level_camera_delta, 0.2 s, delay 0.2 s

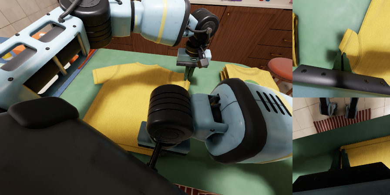R 41 376 98, 2 100 -1, -98 2 21, 5. L 177 357 389, 5 100 -1, -98 6 20, 3. Base. Head 32 52. Camera 400, 0 79 62, 100 0 0

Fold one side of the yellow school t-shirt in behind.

R495489502499500497502 L484468504498500492498 B500500500 E499500
